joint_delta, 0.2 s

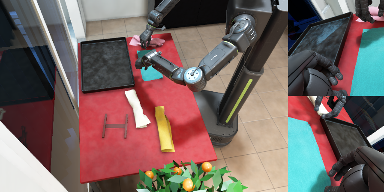R joints 77 21 -108 72 90 -28 -9, 578 -5 86, 1 0 -100, 51 86 0, 16, tips 13 25 105, 20 53 105, 5 54 105, -8 34 55, -18 33 50. L joints 51 49 -70 90 67 -44 16, 551 190 86, -13 -16 -98, -90 42 5, 16, tips 13 -25 104, 20 -54 105, 5 -53 105, -9 -34 56, -18 -34 49. Torso joints 760. Base. Camera 330 1171 1161, 13 -58 -81, -97 -23 1

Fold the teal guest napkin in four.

R483515534517552481356500t500500500i500500500m499500500r500501500l500500500 L507494501482576508373499t500500500i500499501m500500500l501500499
